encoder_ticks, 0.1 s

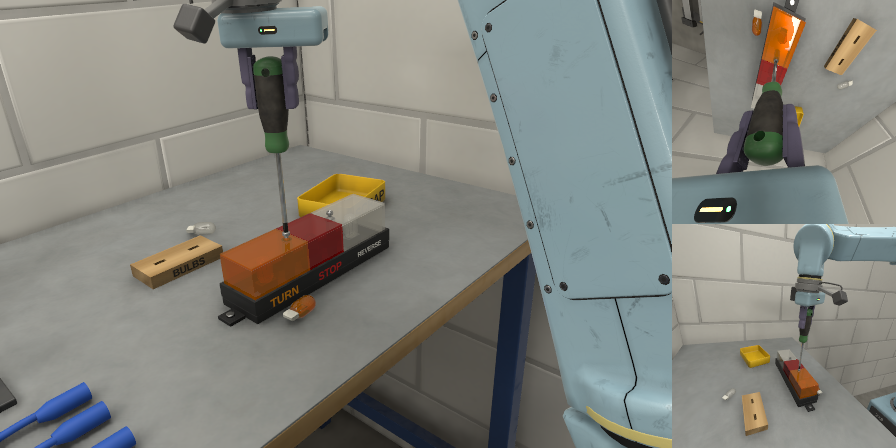R joints 21 22 8 74 -35 101 12, 553 -143 237, 1 -2 -100, 84 55 0, 31. Torso joints 344. Camera 87 220 352, 64 -65 -42, -73 -69 -5
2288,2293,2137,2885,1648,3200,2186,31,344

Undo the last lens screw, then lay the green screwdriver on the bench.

2322,2283,2190,2910,1646,3180,1905,22,344
